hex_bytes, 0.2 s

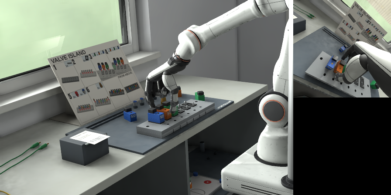R 16 571 1741, -1 100 -1, -78 0 62, 44, tips 21 22 177, 21 111 178, 9 62 105, -14 58 89, -31 57 82. Base. Camera 656, -2 29 96, 100 8 0

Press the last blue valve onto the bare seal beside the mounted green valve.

7FF8597047FB80183BAE58008008008008008008008008008017FF823800800800800800800
